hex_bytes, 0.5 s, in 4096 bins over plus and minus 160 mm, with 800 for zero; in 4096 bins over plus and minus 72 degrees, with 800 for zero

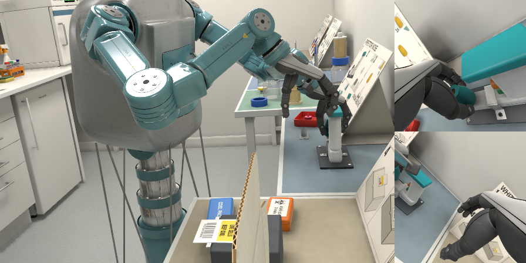R 222 258 936, 0 100 0, 99 0 -15, 80, tips 15 -1 125, 24 94 126, 7 94 126. L 343 380 1155, 0 100 -1, -97 -1 -23, 39, tips 15 -20 125, 23 -73 126, 7 -75 126. Base. Camera 450, -3 29 96, 99 11 0

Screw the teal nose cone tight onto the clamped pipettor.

8008008008008008002B98008008008008008008008008007FA7FD7FB80B7FF6E0CE67FC7E27FC80584A7F88008397F3800800800
